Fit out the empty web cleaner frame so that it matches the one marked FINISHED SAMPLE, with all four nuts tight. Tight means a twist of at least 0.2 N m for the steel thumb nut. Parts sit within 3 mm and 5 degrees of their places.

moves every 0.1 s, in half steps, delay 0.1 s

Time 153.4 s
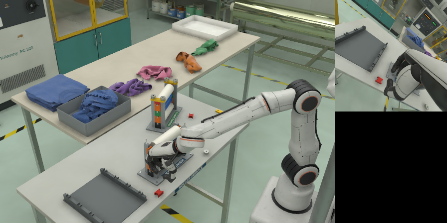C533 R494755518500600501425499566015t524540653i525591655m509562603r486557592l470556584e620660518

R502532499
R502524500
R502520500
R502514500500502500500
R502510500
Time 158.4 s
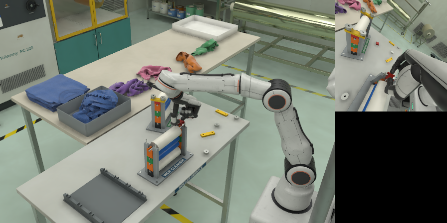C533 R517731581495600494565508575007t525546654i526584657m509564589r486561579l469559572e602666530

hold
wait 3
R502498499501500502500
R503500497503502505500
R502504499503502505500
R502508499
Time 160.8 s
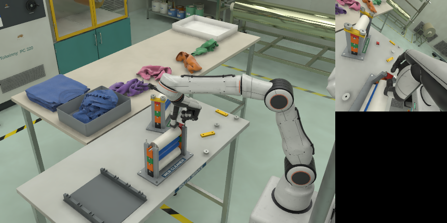C533 R516734581493600496566508575016t525540654i525593657m509562596r486558584l469556577e603665530

Rm500499507r500500503l501500502
Rt500501500r500500503l501500502
Rm500500502r500500503l501500502
Rr500500503l501500503
Rr500500503
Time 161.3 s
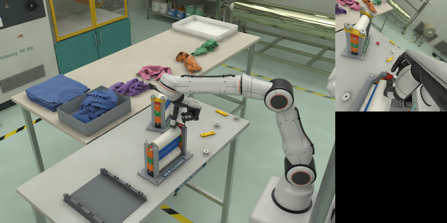C533 R517734581492600496566508575017t525539654i525594657m509561604r486557591l470556582e603665530

Rm500500501l500500502
hold
R502494500
R502474500
R503452505500496500500
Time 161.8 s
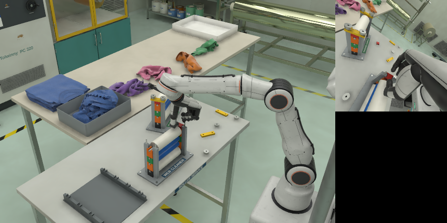C533 R516733581493600496566508575017t525539654i525594657m509562606r486557594l470556584e603665530

R509448529500480500500
R516458558500460500500
R523488578502446499500
R525516589502438499500
R524534591502434500500
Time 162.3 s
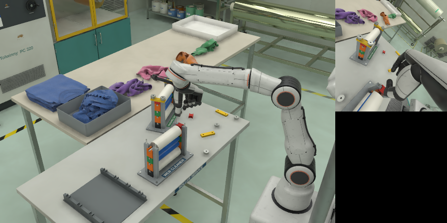C533 R519725594496600494539507592017t525539654i525594657m509562606r486557594l470556584e610663530

R524542593503434503500
R524548591505436503500
R526550591507436504500
R525548587507438504500
R523544580505442503500
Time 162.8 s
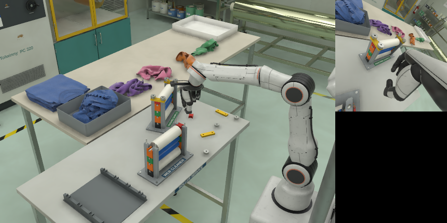C533 R525737619500600494478506597017t525539654i525594657m509562606r486557594l470556584e620660532

R519540569505450505500
R519534563505458505500
R519530556505462505500
R517528554505464505500
R516528550503466503500
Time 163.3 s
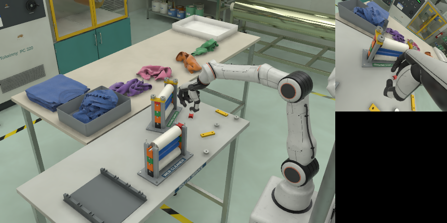C533 R529747636501600497438503578017t525539654i525594657m509562606r486557594l470556584e620661539

R514528549503468503500
R514528549503466505500
R516528550501464504500
R517530554501462502500
R517532556501462502500
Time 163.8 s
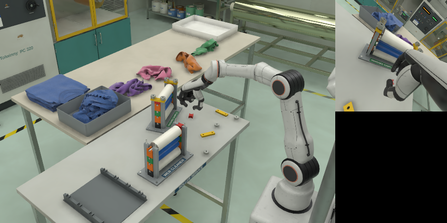C533 R533755650501600499415501553017t525539654i525594657m509562606r486557594l470556584e617666551

R517534556501460504500
R517532556501460504500
R513524545501470502500
R510516527501480502500
R505506512501490502500
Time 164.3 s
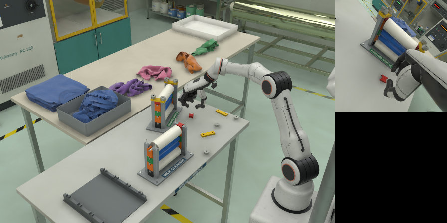C533 R536762664499600501402499522017t525539654i525594657m509562606r486557594l470556584e613676569

hold
hold
hold
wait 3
R499498496
hold
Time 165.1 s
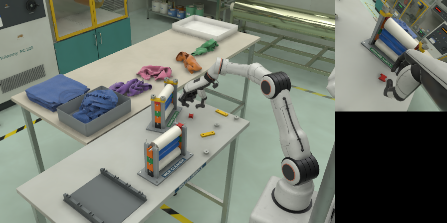C533 R536763665498600501402498520017t525539654i525594657m509562606r486557594l470556584e613678572

R500498498
hold
R500500498
R498514493
R494532490
R494544490500500498500
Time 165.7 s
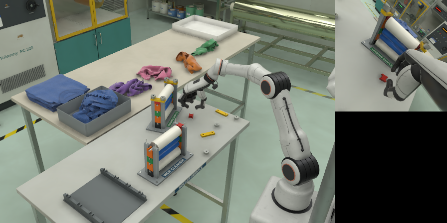C533 R535765664498600501402498520017t525539654i525594657m509562606r486557594l470556584e612678572

R496546491t500502500i500497499
R498540493t500505500i500494499
R500528498
R500512498i501495500
R502502499t500502500i501496500
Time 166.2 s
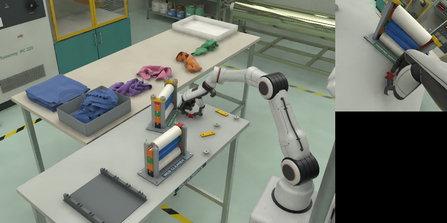C533 R534776663499600501402499520010t525544654i525589656m509562606r486557594l470556584e611679573

Ri501496500
Rt500503500i500495500
Rt500500499i500499499m500500499
Rt500502498i500498498m500500497r500500497l501500498
Rt501504497i501496497m500499495r500500496l501501496
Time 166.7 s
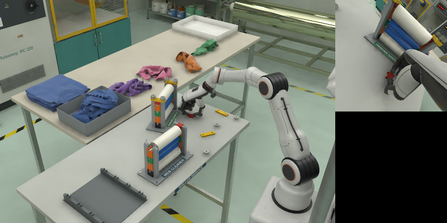C533 R534776663499600501402499520008t525545655i525585656m509562605r486557593l470556584e611679573

Rr500500496
R500494498t500506499i500495499m500500495r500500496l501501496
R500474494t500505499m500500495r500500496l501501497
R495448486500498500500i501495499r500501496l501501497
R486420465500492500500t500506498i501494497m500500496r500501496l500501497
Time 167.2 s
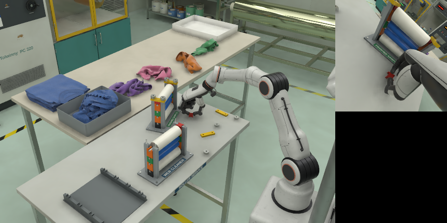C533 R534773663499600501402499520006t525546654i525585656m509561597r486557587l470557578e611679572

R475404444498486500500m500500496r500501496l500500497
R470394432498482500500m500500496r500501496l500501497
R469396428499482498500t501506498i501494498m500501496r499501496l500501497
R468394426499482498500
R467396421498480500500m500502498r499502498l500501498
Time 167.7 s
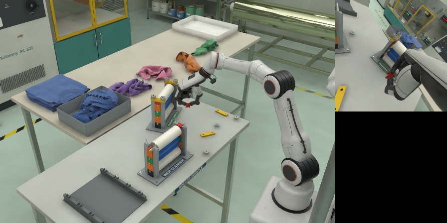C533 R527747647499600502400499506006t524546654i525584657m509562591r486559581l469559573e613672562

R463414410498476500500
R456436398498474500500
R450456388498472500500
R450466382496470499500
R448468379496470499500
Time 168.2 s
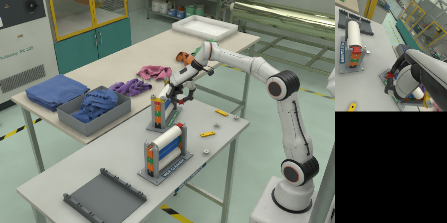C533 R516728621499600502401499483007t525546654i525584657m509563590r485560580l469560572e613667551

R450470380498470500500
R451472378498470500500
R449476377498470500500
R447484379498470500500
R449496377498470500500
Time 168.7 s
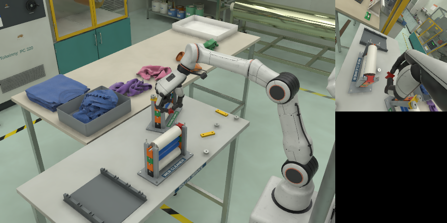C533 R502721589500600502410501457007t525546654i525584657m509563590r485560580l469560572e610665543

R449502377498468500500
R450502380498470501500
R450504380498470501500
R451508384498470501500
R459520403498476501500
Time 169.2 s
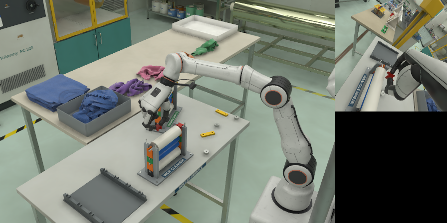C533 R488722556500600503426502433007t525546654i525584657m509563590r485560580l469560572e603666538

R471534428498482501500
R485538461498490501500
R498532485
R502516499
hold
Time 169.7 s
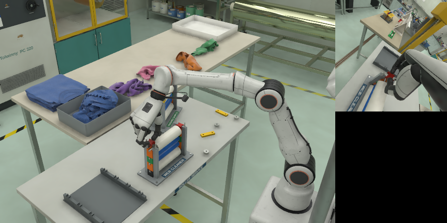C533 R482730543500600502434502425007t525546654i525584657m509563590r485560580l469560572e597669535

R502500500
hold
hold
R503500503496498501500
R505504503493496502500
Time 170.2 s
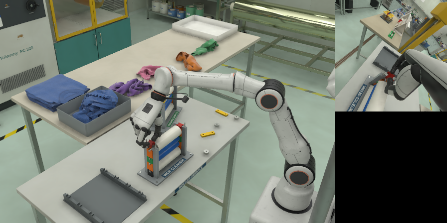C533 R482731543499600501434501425007t525546654i525584657m509563590r485560580l469560572e597668535

R505508503
R506510501498500501500
R504506501
hold
R502500500
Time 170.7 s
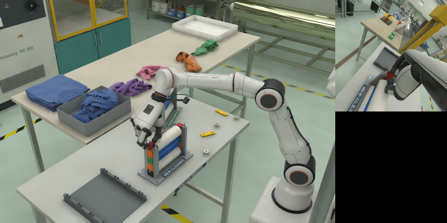C533 R483733543498600498435498424007t525546654i525584657m509563590r485560580l469560572e597669536

hold
Rt500504499i501495498
Rt500501499i500498499
Rt500499500i500501500
Rt500499500
Rt500498500i500503500
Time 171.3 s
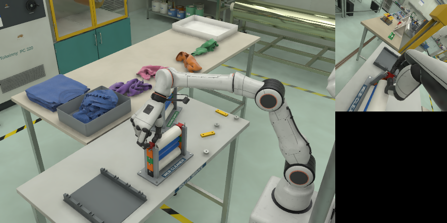C533 R483733543498600498435498424007t525545654i525585657m509563590r485560580l469560572e597669536

Rt500497500i500503500
Rt500492502i499507500m500499502r500499502l500499502
Rt500491503i499507500m500499508r501496504
Rt499491502m500498510r500498508l501497507
Rt499493502m500499510r500499506l501499504
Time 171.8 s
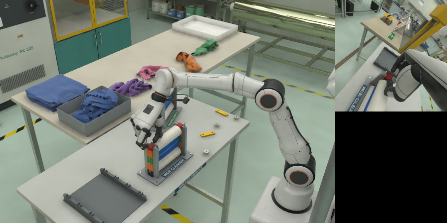C533 R483733543498600498435498424017t525539655i524593657m509562595r486557583l468558574e597669536

Rt499495501m500500507r500500504l501498507
Rt499496500m499501505r500500503l501499506
Rt500497500r500500503
Rt500498500m500500502r500500503
Rt500500501r500500503l500500501
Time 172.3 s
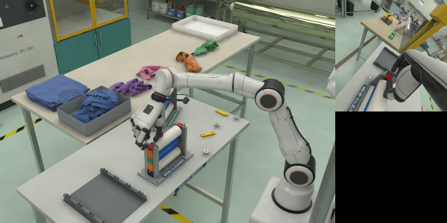C533 R483733543499600498435498424022t524535654i524594657m508562605r486557590l470556583e597669536

Rr500500503
Rt500501501
R502496500t500503501i500499500
R502474500t500503500i500498499m500500499l501500500
R507452504500504500500t500505498i500495498m500500497r500500497l501500498
R528442528500522500500t501506498i501494498m500499495r500500496l501501496
R548448556498542500500t501501500i500501500m500500501r500500501l500500501
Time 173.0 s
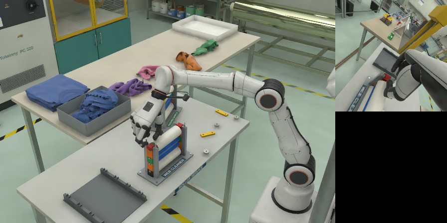C533 R483728544499600498434498425017t524538654i524592656m509562604r486557593l470556584e598668536

R566468579498556500500t500499501
R572490589500564500500i499504501l500500502
R574500591500568498500l500500501
R576500592500568498500
R576500590502566499500
